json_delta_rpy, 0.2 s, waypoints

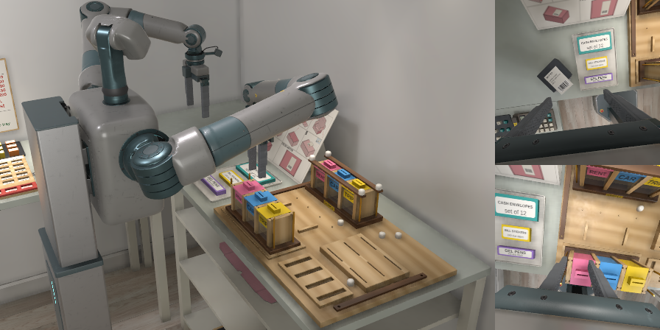R 501 80 170, 0 0 -100, 0 -100 0, 52. L 455 445 269, 0 0 -100, 0 -100 0, 128. Base. Camera -306 -1423 1040, 41 80 -45, 89 -46 -1

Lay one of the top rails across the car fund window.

{"right": {"position": {"x": 52.1, "y": 25.5, "z": -30.1}, "rotation": {"roll": -0.1, "pitch": 0.0, "yaw": 0.5}, "grip": 0.28}, "left": {"position": {"x": 0.2, "y": 0.2, "z": -0.2}}, "base": {"forward": 0.0, "left": -0.5, "turn_left": 0.0}}
